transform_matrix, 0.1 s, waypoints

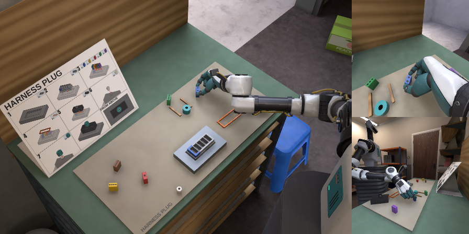R 460 -549 46, 61 12 -78, 20 -98 0, 16, tips 15 24 124, 15 68 125, 6 43 74, -10 40 66, -22 39 60. Base. Camera 356 480 1247, 11 -59 -80, -98 -20 1
matrix: 0.765 0.201 0.611 0.460 0.159 -0.980 0.124 -0.549 0.624 0.002 -0.782 0.046; gripper: 0.016; thumb: 0.015 0.024 0.124; index: 0.015 0.068 0.125; middle: 0.006 0.043 0.074; ring: -0.010 0.040 0.066; little: -0.022 0.039 0.060
base: 0.000 0.000 0.000

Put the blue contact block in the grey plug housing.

matrix: 0.769 0.210 0.604 0.460 0.167 -0.978 0.127 -0.548 0.617 0.003 -0.787 0.046; gripper: 0.011; thumb: 0.015 0.028 0.124; index: 0.015 0.064 0.125; middle: 0.006 0.044 0.074; little: -0.021 0.039 0.060
